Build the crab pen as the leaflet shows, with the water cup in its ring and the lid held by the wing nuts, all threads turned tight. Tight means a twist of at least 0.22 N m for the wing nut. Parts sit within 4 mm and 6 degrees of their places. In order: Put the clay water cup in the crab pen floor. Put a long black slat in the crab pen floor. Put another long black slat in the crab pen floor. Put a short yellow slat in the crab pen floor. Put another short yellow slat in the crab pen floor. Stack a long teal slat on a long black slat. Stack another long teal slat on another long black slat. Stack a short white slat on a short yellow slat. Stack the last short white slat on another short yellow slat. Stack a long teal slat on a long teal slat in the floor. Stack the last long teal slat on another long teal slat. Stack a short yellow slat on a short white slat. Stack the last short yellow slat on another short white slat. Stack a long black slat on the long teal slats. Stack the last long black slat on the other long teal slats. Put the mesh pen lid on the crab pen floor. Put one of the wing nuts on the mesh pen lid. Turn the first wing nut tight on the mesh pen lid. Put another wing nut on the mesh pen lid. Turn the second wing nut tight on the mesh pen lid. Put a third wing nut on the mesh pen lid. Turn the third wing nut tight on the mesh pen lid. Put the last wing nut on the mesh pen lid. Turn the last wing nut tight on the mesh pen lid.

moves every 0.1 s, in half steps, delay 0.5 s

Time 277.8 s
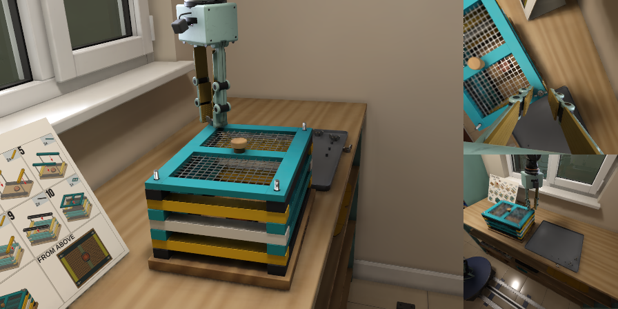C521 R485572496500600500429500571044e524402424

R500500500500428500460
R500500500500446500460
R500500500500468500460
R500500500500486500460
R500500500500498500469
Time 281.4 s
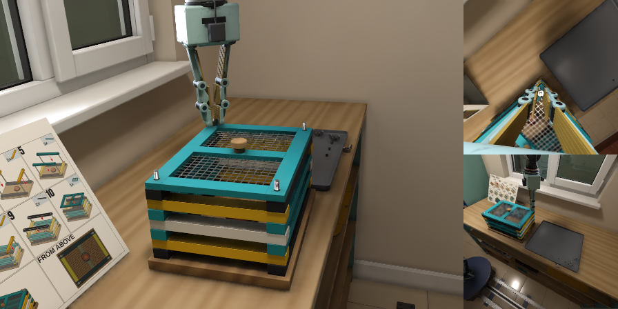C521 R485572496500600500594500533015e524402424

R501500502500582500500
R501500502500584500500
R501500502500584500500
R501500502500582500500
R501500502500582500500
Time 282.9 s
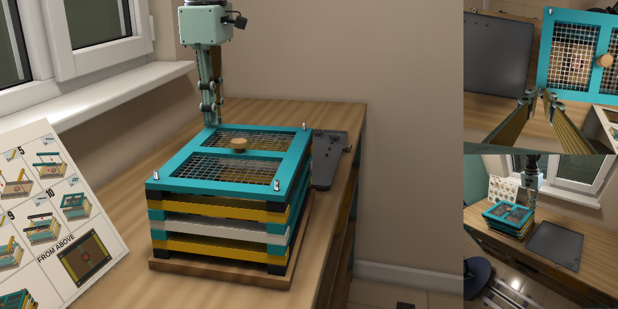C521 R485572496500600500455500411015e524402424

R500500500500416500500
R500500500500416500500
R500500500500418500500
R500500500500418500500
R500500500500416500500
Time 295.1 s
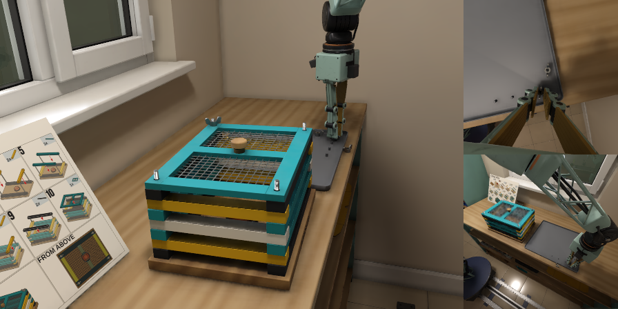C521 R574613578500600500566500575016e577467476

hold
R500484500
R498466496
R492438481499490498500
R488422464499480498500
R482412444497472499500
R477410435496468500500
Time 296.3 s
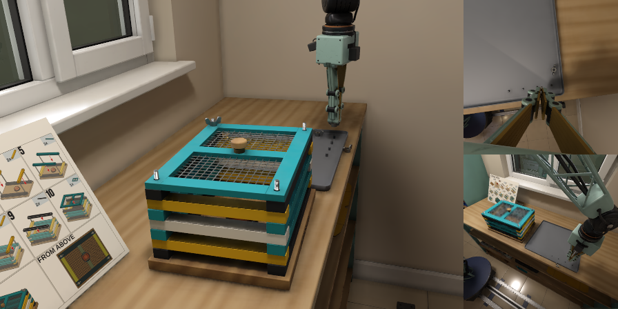C521 R571595569500600502553498585003e575443467

R468436410493462499500
R467446404494460501500
R465458399494460501500
R463472395496462500500
R462482394496462500500
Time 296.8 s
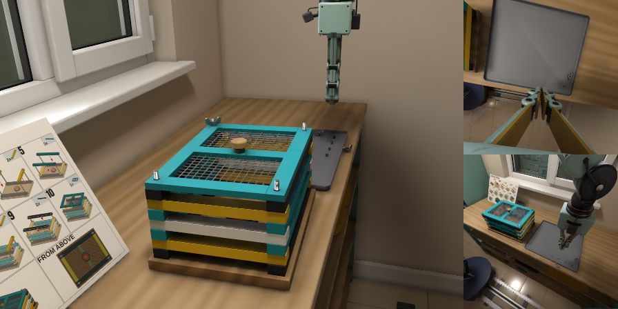C521 R564572550500600502522498598003e571416450

R463492391494462501500
R462498389493464499500
R461500392493464499500
R460500390496464500500
R463500391496464500500
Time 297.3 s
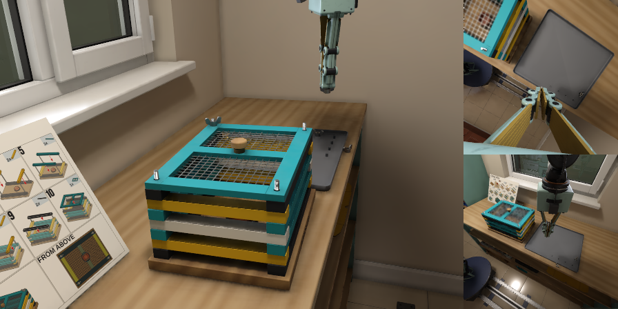C521 R555561524500600502486498599003e566397432

R462500389496464500500
R460500390494464501500
R463500391494464501500
R463500391494464501500
R463500391496464500500
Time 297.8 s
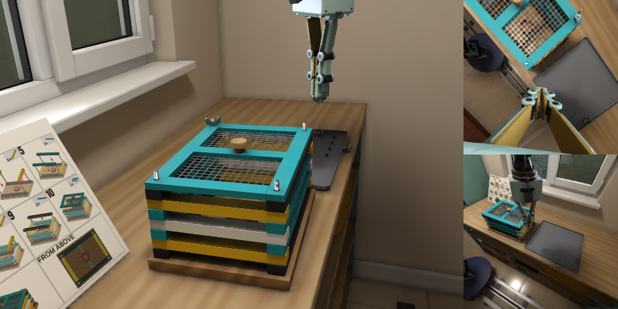C521 R546560498500600502457499590003e561387420

R461502392496464500500
R461502392496464500500
R461500392495464503500
R462500389495464503500
R463500391494464501500
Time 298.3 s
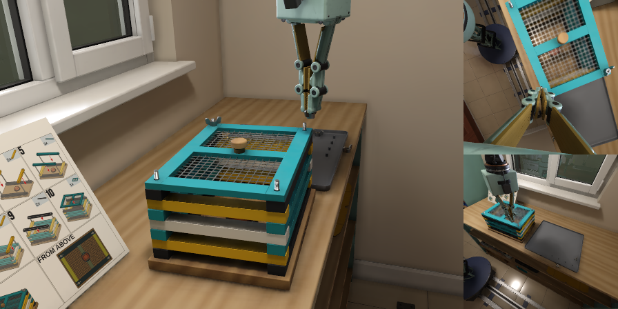C521 R536560469500600501430499572003e555378405

R461502392494464501500
R461500392494464501500
R463500393496464502500
R466500405496468502500
R471502420495472503500
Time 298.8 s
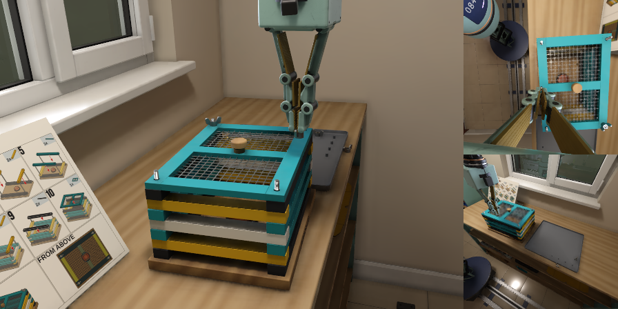C521 R525560437500600502409500542003e547370386

R480506445492480502500
R489510467494490501500
R493512488
R496510497
R498506501
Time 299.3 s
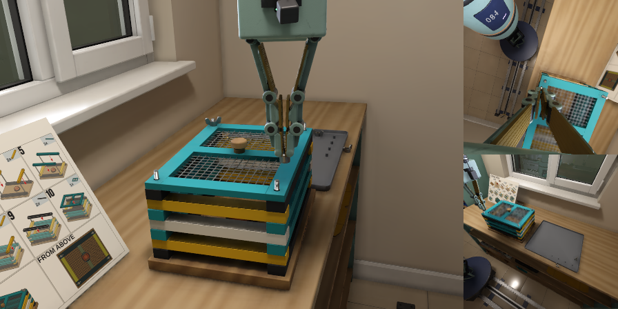C521 R516560412501600503401501515003e542366374

R500504500
R500502500
hold
hold
hold
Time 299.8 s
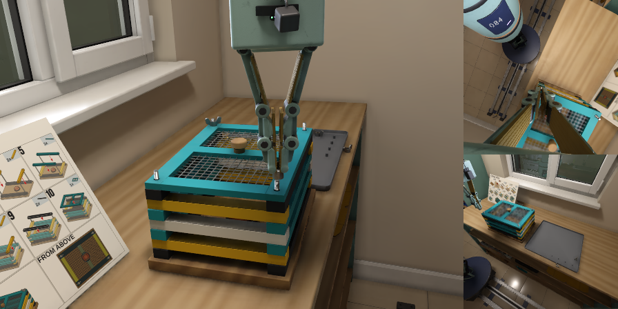C521 R513562404500600500400501505003e538367373

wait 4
R499502512
R501506522
R502510526
R501510520
R500506509503498501500
hold
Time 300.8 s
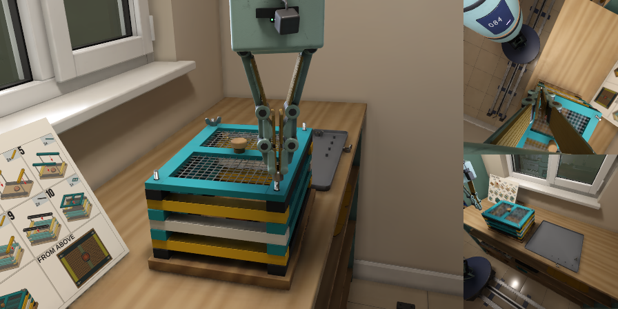C521 R513563405500600500400500505003e538367374

hold
hold
R500500500
R500502500
R500506500500502500500
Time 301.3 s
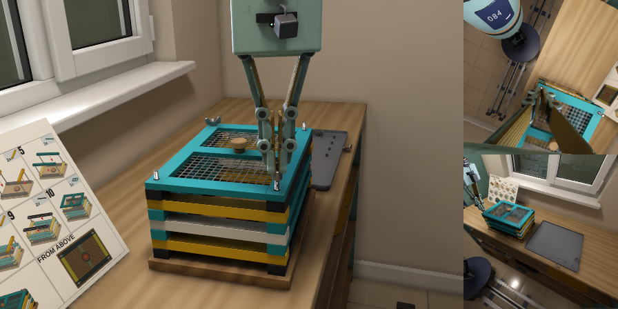C521 R514565409500600500400500505003e537369378

R500510500
R500510500
R500510500
R500512500
R500512500
R500508500
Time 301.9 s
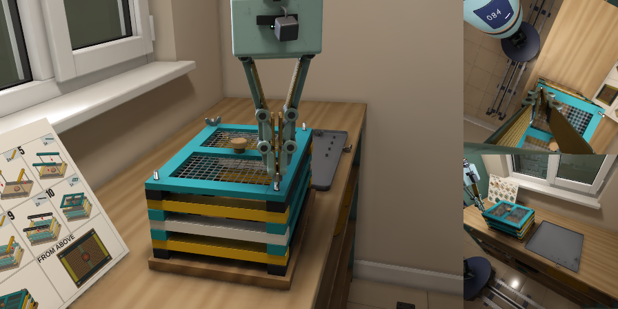C521 R514565409500600500400500505003e537369378

R500500500
hold
hold
hold
hold
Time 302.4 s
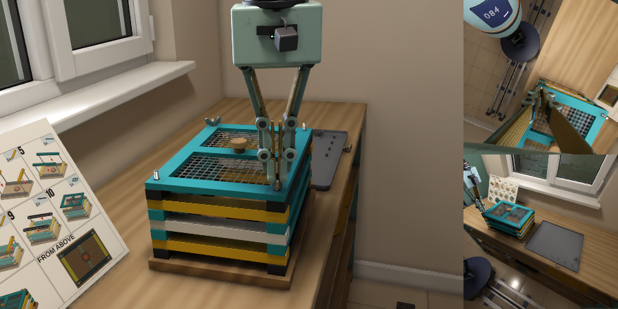C521 R514568409500600500400500505003e535371381

hold
R500500500500500500520
hold
hold
hold
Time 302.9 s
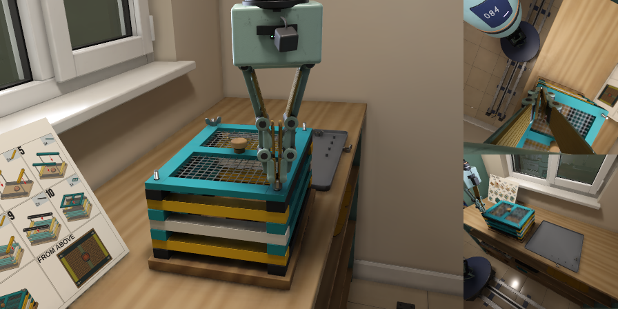C521 R514568409500600500400500505003e535371381

hold
hold
hold
R500502500500502500500
R500504500500506500500
R500508500500514500500
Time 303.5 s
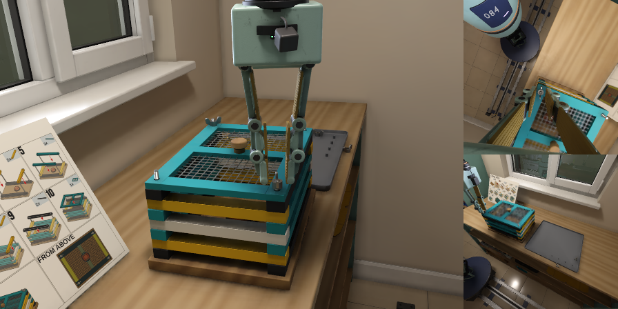C521 R514568409500600500400500505026e535371381

R500512500500522500500
R500514500500520500500
R500510500500516500500
R500504500
hold
R500500500500500500474
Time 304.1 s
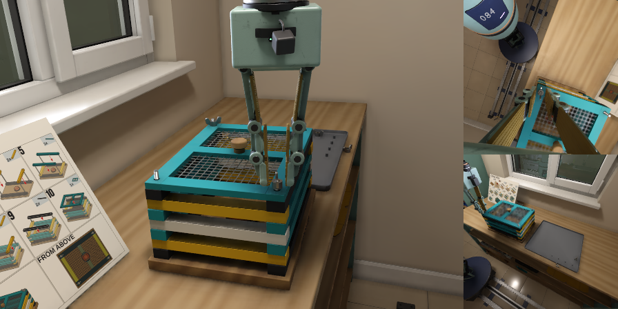C521 R514570409500600500401500513026e534371382

hold
hold
hold
hold
hold
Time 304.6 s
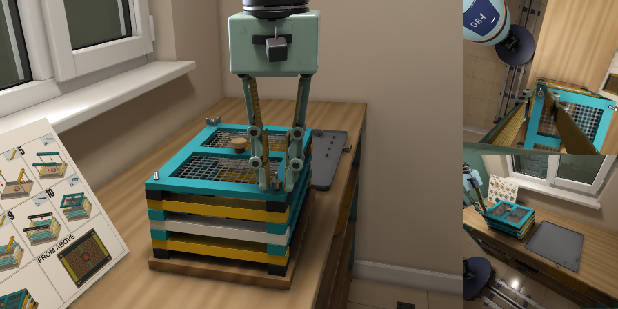C521 R514571409500600500402500522026e532373384

R501500502500536500500
R501500502500570500500
R500500500500584500500
R500500500500584500500
R500500500500584500500
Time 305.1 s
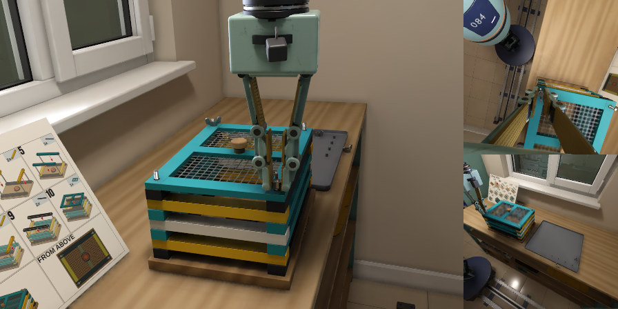C521 R514571409500600500402500522015e532373384

R500500500500584500500
R498500501499584498500
R498500501500586500500
R498500501500586500500
R498500501500584500500
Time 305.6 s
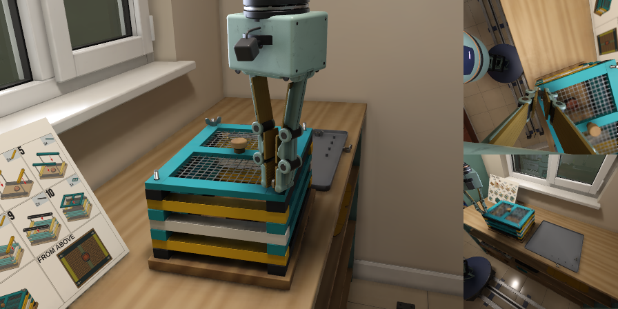C521 R514571409500600500435500576015e533373384

R498500501500584500500
R498500501500584500500
R499500503500584500500
R499500503500584500500
R499500503502586499500
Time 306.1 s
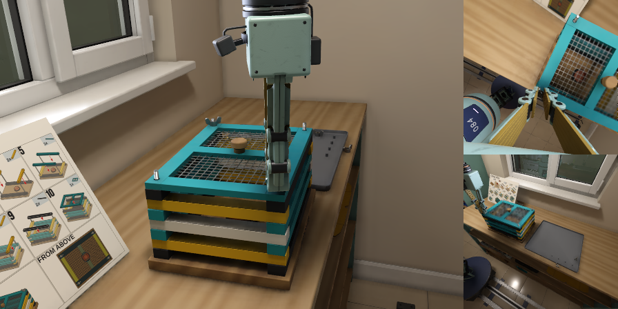C521 R514571409500600499508501600015e532373384

R499500503502586499500
R499500503502586499500
R499500503500584500500
R499500503500584500500
R499500503502584499500
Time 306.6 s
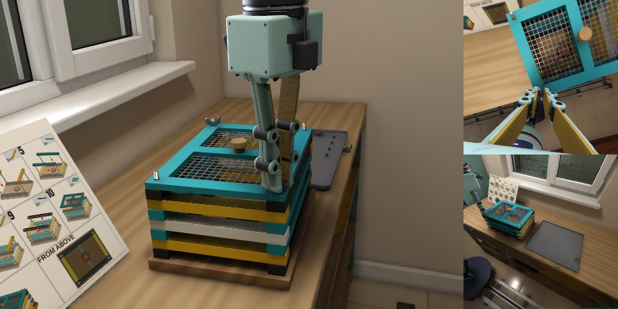C521 R514571409500600499575501566015e532373385

R499500503502582499500
R499500503500582500500
R501500502501582502500
R501500502502582499500
R501500502502580499500
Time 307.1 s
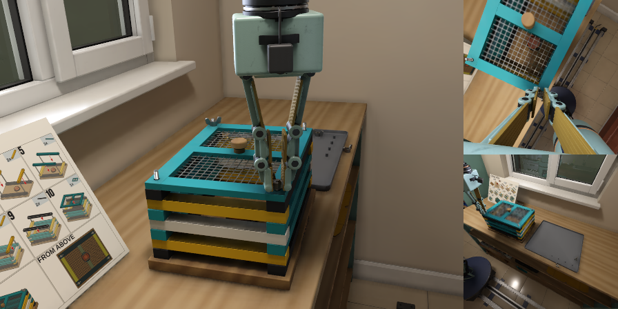C521 R514572409500600499600500493015e532373385

R501500502500582500500
R501500502500582500500
R501500502500582500500
R501500502500582500500
R501500502500584500500
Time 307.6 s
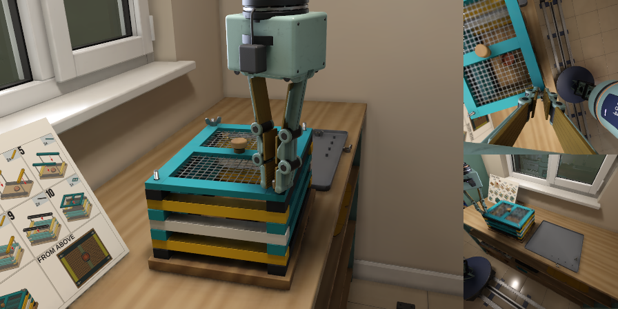C521 R513572409500600500568500427015e532373384

R501500502501582497500
R501500502500582500500
R501500502500582500500
R501500502500578500529
R501500502500530500500
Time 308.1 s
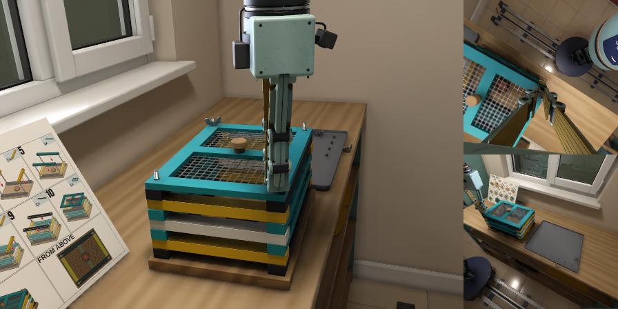C521 R513572409500600500500500400015e532373385

R501500502500466500500
R500500500500428500500
R502500499500418500500
R501500497500418500500
R500500500500420500500
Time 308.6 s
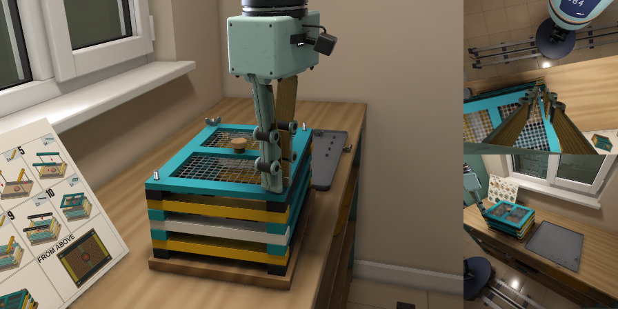C521 R513572409500600500437500422018e532373384

R500500500500420500500
R500500500500418500500
R500500500500420500500
R500500500500420500500
R500500500500420500500
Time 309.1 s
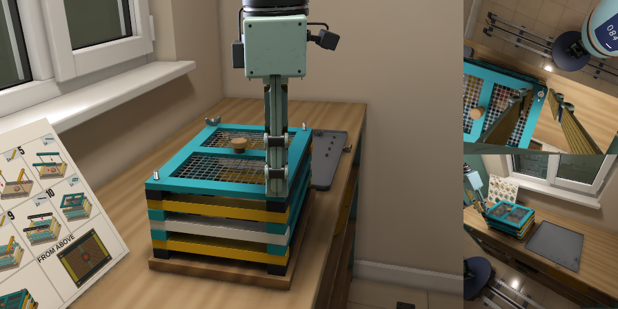C521 R514572409500600500503500400044e532373384

R500500500500420500500
R500500500500420500500
R500500500500418500500
R500500500500416500500
R500500500500416500500
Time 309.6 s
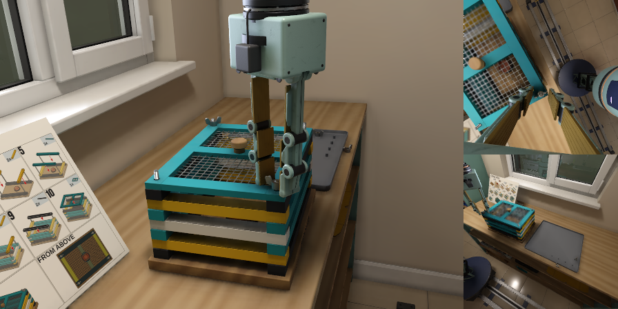C521 R514572409500600500571500429044e532373384

R500500500500416500500
R500500500500416500500
R500500500500416500500
R500500500500416500500
R500500500500418500500
